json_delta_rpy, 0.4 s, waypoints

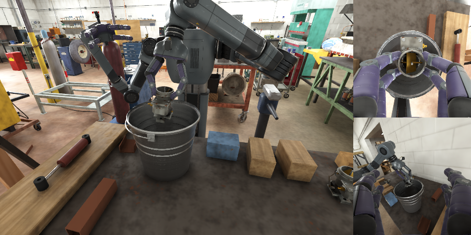R 402 -304 513, 71 70 -7, 69 -71 -13, 151, tips 22 -87 176, 22 87 176, -22 87 176, -22 -87 176. L 604 -3 349, 35 -12 -93, 4 -99 14, 44, tips 23 30 175, 22 -33 175, -22 -30 175, -22 34 176. Camera 1146 169 558, -85 -21 -48, -23 97 -1

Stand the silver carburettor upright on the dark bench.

{"right": {"position": {"x": -0.7, "y": 1.1, "z": 0.4}, "rotation": {"roll": -0.1, "pitch": 0.0, "yaw": 0.0}}, "left": {"position": {"x": 46.4, "y": 76.2, "z": 43.6}, "rotation": {"roll": 0.1, "pitch": -1.9, "yaw": 3.0}, "grip": 0.19, "thumb": {"thumb_x": -0.7, "thumb_y": -31.4, "thumb_z": -13.2}, "index": {"index_x": 0.0, "index_y": 46.7, "index_z": -21.4}, "middle": {"middle_x": 0.0, "middle_y": 44.0, "middle_z": -20.3}, "ring": {"ring_x": 0.0, "ring_y": -48.8, "ring_z": -24.1}}}
